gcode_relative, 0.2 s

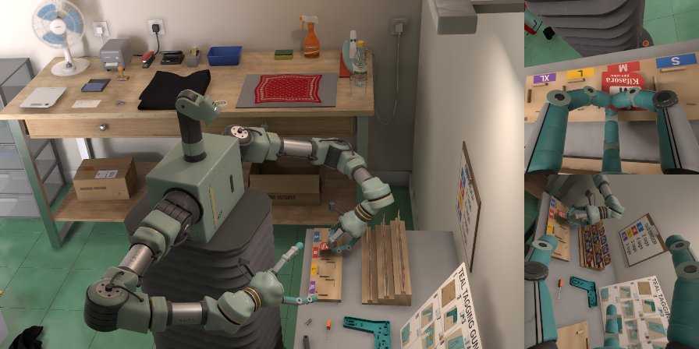R 403 -220 278, 31 93 -20, 89 -21 40, 142, tips 0 -82 147, 71 41 147, -71 41 147. L 382 160 51, -57 -30 -77, -57 81 11, 1, tips 0 9 133, 9 -4 133, -6 -3 145. Base. Camera 875 -1336 1383, -36 75 -55, 92 38 -8

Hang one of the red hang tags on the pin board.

T2 G91 G1 X0.5 Y0.5 Z-1.5 A0.4 B0.4 C0.0 S0.0
